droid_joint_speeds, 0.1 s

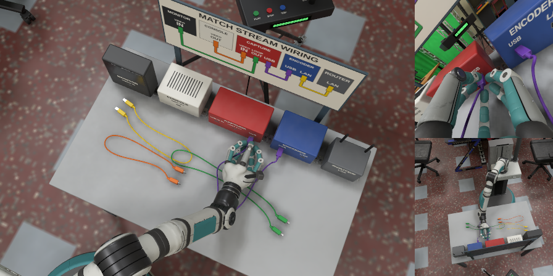R joints 32 61 85 133 50 27, 802 -302 50, 97 4 -24, -25 4 -97, 25, tips 0 -20 145, 18 -6 145, 11 15 145, -12 18 145, -19 -8 146. Torso joints 664. Base. Camera 394 -352 1403, 27 13 -95, 43 -90 0

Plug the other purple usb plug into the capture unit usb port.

[-0.01, -0.03, 0.17, 0.15, 0.13, -0.28, 0.83, 0.000, 0.000, 0.000, 0.009, -0.006, 0.000, 0.000, 0.000, 0.000, 0.000, 0.000, 0.000, -0.010, 0.001, 0.002, 0.000, 0.000, 0.000, 0.00]
